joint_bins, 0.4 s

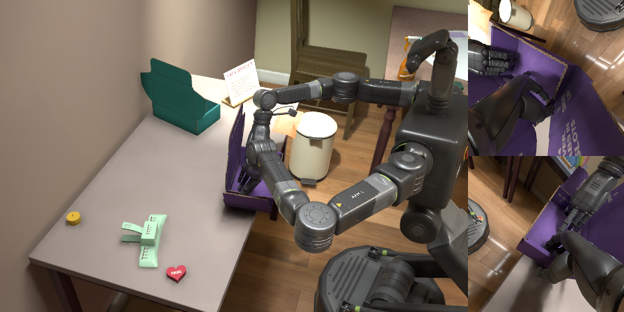R joints 94 -10 -86 43 110 -75 -62, 533 148 825, 5 -12 -99, -35 93 -13, 39, tips 15 23 124, 21 77 125, 4 78 125, -12 73 121, -28 69 109. L joints 93 71 -84 110 81 -71 -54, 491 360 838, 32 50 -81, -13 87 48, 53, tips 20 -36 124, 20 -50 123, -1 -157 98, -13 -107 121, -28 -104 102. Torso joints 187. Base. Camera -34 1243 1861, 41 -65 -64, -84 -54 2

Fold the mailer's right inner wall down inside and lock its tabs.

128 129 128 129 128 128 128 89 128 133 128 128 128 128 128 128 128 128 128 128 128 128 128 128 128 128 128 128 128 128 101 128 128 128 128 128 128 128 128 128 128 128 128 128 128 128 128 128 128 128
